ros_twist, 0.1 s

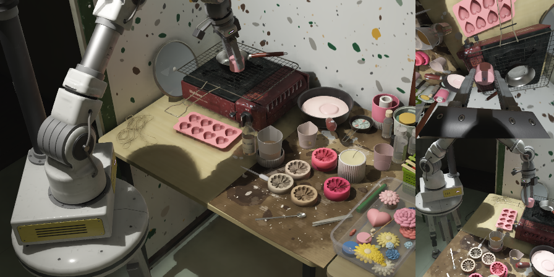R 440 453 206, 22 9 -97, -40 92 -1, 42. Camera 328 -1160 1179, 1 79 -61, 100 -6 -7

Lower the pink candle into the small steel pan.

twist: {linear: {x: -0.003, y: 0.234, z: 0.013}, angular: {x: 0.00, y: 0.00, z: 0.00}}
gripper: {position: 0.033}
